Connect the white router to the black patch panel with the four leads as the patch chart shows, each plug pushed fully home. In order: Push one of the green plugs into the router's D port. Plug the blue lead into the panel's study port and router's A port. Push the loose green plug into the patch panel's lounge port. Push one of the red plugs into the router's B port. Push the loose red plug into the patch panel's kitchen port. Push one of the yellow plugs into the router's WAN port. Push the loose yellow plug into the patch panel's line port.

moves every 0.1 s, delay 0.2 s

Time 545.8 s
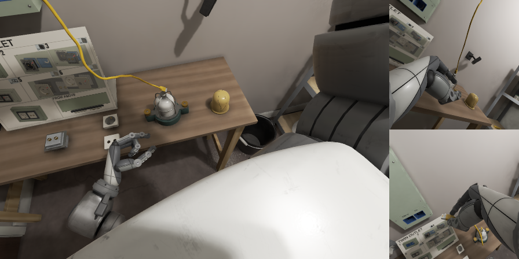C561 R433501325437569535549500587003t516536635i519560636m507549567r489547560e525461325 L469615307583517553546534418012t515469634i517430635m507453580r489456571e420632176 E469560

hold
hold
R504496501
R507493504
R511488508
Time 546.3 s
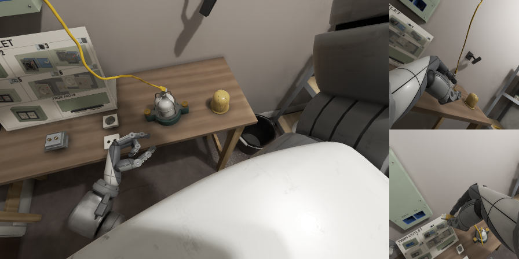C561 R433501325437569535549500587003t516536635i519560636m507549567r489547560e526461325 L469615307583517553546534418012t515469634i517430635m507453580r489456571e420632176 E469560

R514484512
R516480514
R517479515t504518494m500500501
R518479515
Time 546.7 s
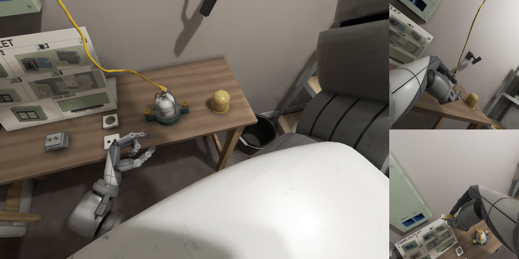C561 R436497328437569535549500587003t516536635i519560636m507549567r489547560e531461326 L469615307583517553546534418012t515469634i517430635m507453580r489456571e420632176 E469560

R517479514
R516480514
R515481513
R512486510
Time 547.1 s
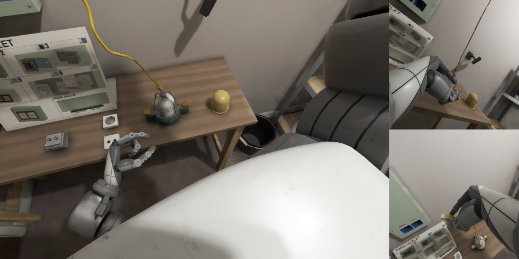C561 R443489335437569535549500587002t516536635i519560636m507549568r489547560e539460328 L469615307583517553546534418012t515469634i517430635m507453580r489456571e420632176 E469560

R508490506
R504495502t505518494
Rt505518494
Rt505518494
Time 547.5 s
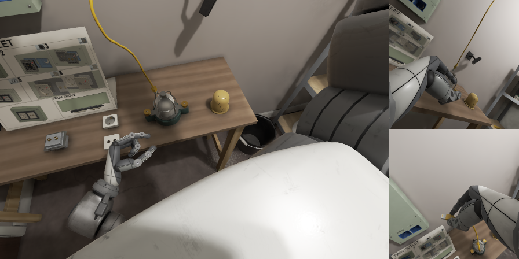C561 R447483339437569535549500587002t516536635i519560636m507549568r489547560e545461329 L469615307583517553546534418012t515469634i517430635m507453580r489456571e420632176 E469560

R501499499t505518494
Rt505518494
Rt505518494
Rt506518494
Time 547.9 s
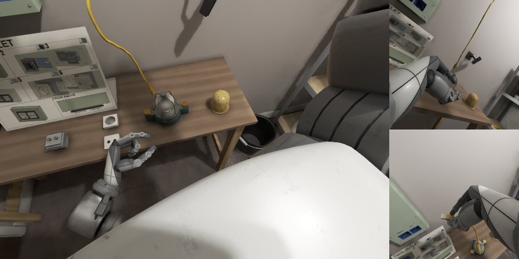C561 R447483340437569535549500587002t516536634i519560636m507549568r489547560e545461329 L469615307583517553546534418012t515469634i517430635m507453580r489456571e420632176 E469560

Rt506518494
Rt506518494
Rt506518494
Rt506518494
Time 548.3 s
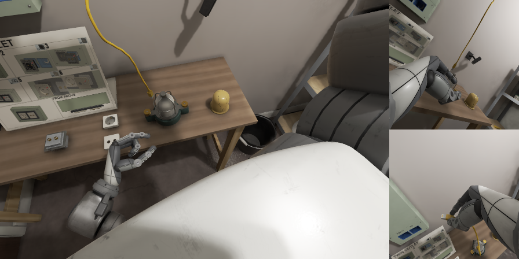C561 R448483340437569535549500587002t516536634i519560636m507549568r489547560e545461329 L469615307583517553546534418012t515469634i517430635m507453580r489456571e420632176 E469560

Rt506518494
Rt506518494
Rt507518494
Rt507518494
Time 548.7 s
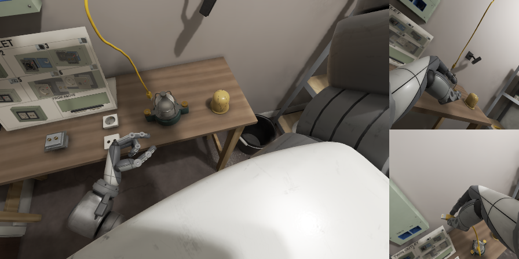C561 R447483340437569535549500587002t516536634i519560636m507549568r489547560e545461329 L469615307583517553546534418012t515469634i517430635m507453580r489456571e420632176 E469560

Rt507518494
Rt507518494
Rt507518494
Rt507518494
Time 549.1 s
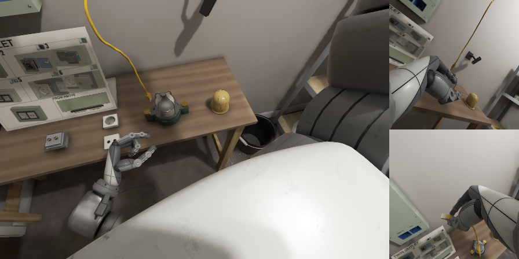C561 R447483340437569535549500587002t516536634i519561636m507549568r489547560e545461329 L469615307583517553546534418012t515469634i517430635m507453580r489456571e420632176 E469560

Rt507518494
Rt507518494
Rt508518494
Rt508518494
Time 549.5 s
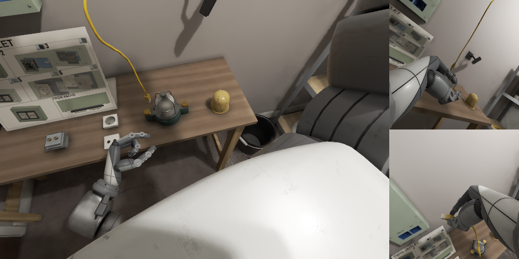C561 R447483340437569535549500587002t516536634i519561636m507549568r489547560e545461329 L469615307583517553546534418012t515469634i517430635m507453580r489456571e420632176 E469560

Rt508518494
Rt508518494
Rt508518494
Rt508518494
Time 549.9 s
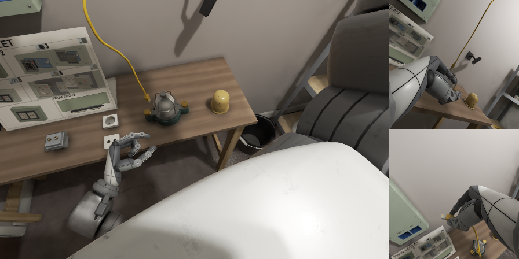C561 R447483340437569535549500587002t516536634i519561636m507549568r489547560e545461329 L469615307583517553546534418012t515469634i517430635m507453580r489456571e420632176 E469560

Rt508518494
Rt508518494
Rt509518494
Rt509518494
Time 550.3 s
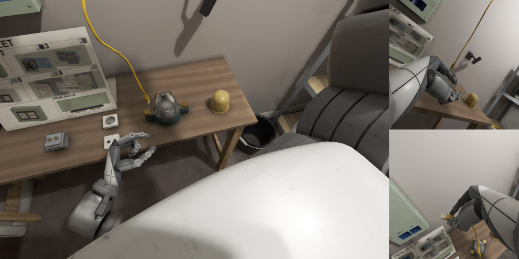C561 R447483340437569535549500587002t516536634i519561636m507549568r489547560e545461329 L469615307583517553546534418012t515469634i517430635m507453580r489456571e420632176 E469560

Rt509518494
Rt509518494
Rt509518494
Rt509518494
Rt509518494
Rt509518494 B501504500
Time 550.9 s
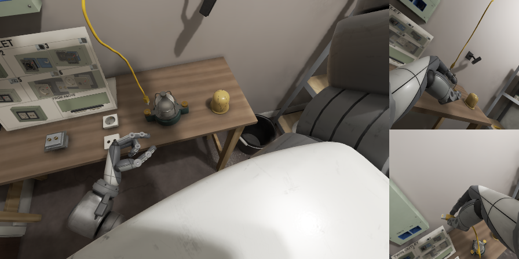C561 R447483340437569535549500587002t516536634i519561636m507549568r489547560e545461329 L469615307583517553546534418012t515469634i517430635m507453580r489456571e420632176 E469560

Rt509518494 B503510501
Rt509518494 B505518503
Rt509518494 B508526504
Rt509518494 B510534505
Rt509518494 B512541505
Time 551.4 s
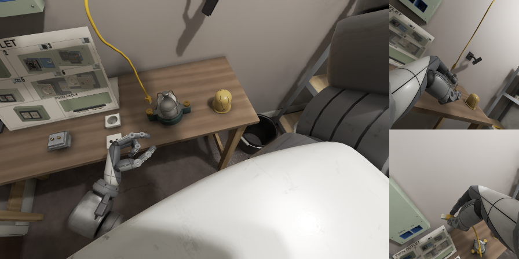C561 R448482340436569535549501587002t516536634i519561636m507549568r489547560e544461329 L469615307583517553546534418012t515469634i517430635m507453580r489456571e419632176 E469560

Rt509518494 B513547507
Rt509518494 B515552507
Rt509518494 B516557508
Rt509518494 B517562509
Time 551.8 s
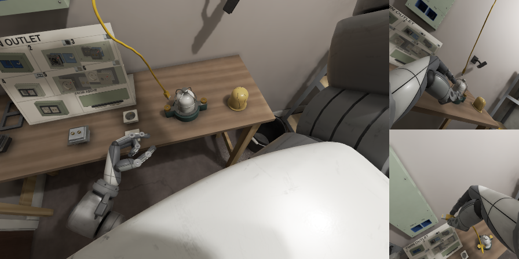C561 R447483340437569535549500587002t516536634i519561636m507549568r489547560e544461329 L469615307583517553546534418012t515469634i517430635m507453580r489456571e419632176 E469560

Rt509518494 B518566510
Rt509518494 B520569510
Rt509518494 B521571510
Rt509518494 B521573510
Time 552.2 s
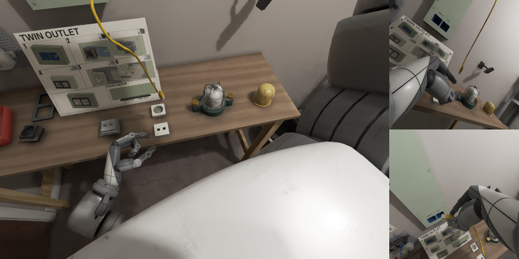C561 R447483340437569535549500587002t516536634i519561636m507549568r489547560e544461329 L469615307583517553546534418012t515469634i517430635m507453580r489456571e419632176 E469560

Rt509518494 B520573510
Rt509518494 B520573510
Rt509518494 B520572510
Rt509518494 B520570510
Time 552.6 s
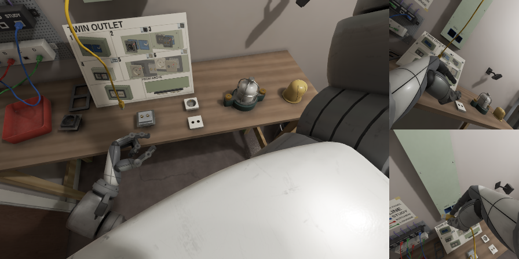C561 R447483340437569535549500587002t516536634i519561636m507549568r489547560e545461329 L469615306583517553546534418012t515469634i517430635m507453580r489456571e420632176 E469560

Rt509518494 B519566510
Rt509518494 B518563509
Rt509518494 B517558508
Rt509518494 B515553507
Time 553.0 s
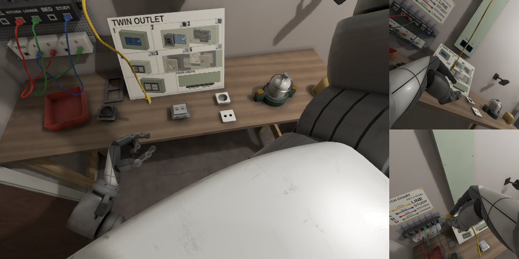C561 R448483340437569535549500587002t516536634i519561636m507549568r489547560e545461329 L469615307583517553546534418012t515469634i517430635m507453580r489456571e420632176 E469560

Rt509518494 B513547507
Rt509518494 B511542506
Rt509518494 B510535505
Rt509518494 B508527504
